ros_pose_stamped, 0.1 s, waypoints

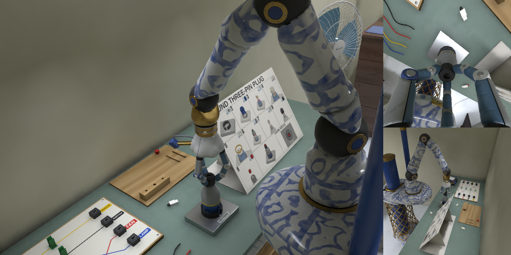R 368 101 151, 0 1 -100, 9 -100 -1, 27, tips 0 -23 146, 19 10 146, -18 11 146. Base. Camera -148 714 795, 58 -63 -51, -76 -64 -8
pose: {position: {x: 0.3684, y: 0.1006, z: 0.1507}, orientation: {x: -0.999, y: -0.045, z: 0.002, w: 0.007}}
gripper: {position: 0.0273}
thumb: {thumb_x: 0.0000, thumb_y: -0.0225, thumb_z: 0.1459}
index: {index_x: 0.0185, index_y: 0.0102, index_z: 0.1463}
middle: {middle_x: -0.0185, middle_y: 0.0106, middle_z: 0.1459}
base: {forward: 0.0000, left: 0.0000, turn_left: 0.000}

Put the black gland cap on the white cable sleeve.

pose: {position: {x: 0.3679, y: 0.1002, z: 0.1500}, orientation: {x: -0.995, y: 0.097, z: 0.001, w: 0.007}}
gripper: {position: 0.0123}
thumb: {thumb_x: 0.0000, thumb_y: -0.0062, thumb_z: 0.1380}
index: {index_x: -0.0018, index_y: -0.0007, index_z: 0.1353}
middle: {middle_x: 0.0006, middle_y: -0.0030, middle_z: 0.1341}
base: {forward: 0.0004, left: -0.0004, turn_left: 0.000}
